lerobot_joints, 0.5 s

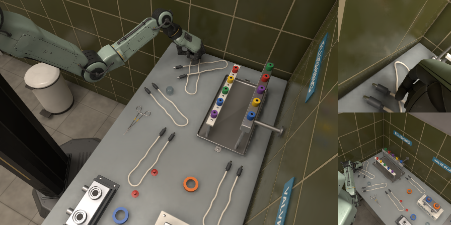R joints -32 28 80 -23 -78 48, 684 310 895, 3 11 -99, 97 -26 0, 16, tips 22 31 128, 23 81 130, 8 52 90, -13 48 79. Torso joints 678. Base. Camera 521 -584 1770, 4 55 -83, 100 -7 0
{"j1.pos": -32.2, "j2.pos": 28.0, "j3.pos": 80.0, "j4.pos": -23.0, "j5.pos": -78.4, "j6.pos": 48.2, "grip.pos": 14, "thumb_x.pos": 22.4, "thumb_y.pos": 31.3, "thumb_z.pos": 128.3, "index_x.pos": 22.9, "index_y.pos": 81.1, "index_z.pos": 130.2, "middle_x.pos": 8.0, "middle_y.pos": 52.4, "middle_z.pos": 89.8, "ring_x.pos": -13.4, "ring_y.pos": 48.3, "ring_z.pos": 79.5, "t1.pos": 678.5, "forward.pos": 0.0, "left.pos": 0.0, "turn_left.pos": 0.0}

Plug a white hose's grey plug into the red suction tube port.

{"j1.pos": -27.2, "j2.pos": 29.6, "j3.pos": 76.4, "j4.pos": -16.0, "j5.pos": -71.1, "j6.pos": 41.8, "grip.pos": 14, "thumb_x.pos": 22.3, "thumb_y.pos": 30.8, "thumb_z.pos": 128.8, "index_x.pos": 22.8, "index_y.pos": 81.2, "index_z.pos": 130.2, "middle_x.pos": 7.5, "middle_y.pos": 52.4, "middle_z.pos": 89.8, "ring_x.pos": -13.4, "ring_y.pos": 47.7, "ring_z.pos": 80.0, "t1.pos": 678.5, "forward.pos": -0.1, "left.pos": 0.0, "turn_left.pos": 0.0}
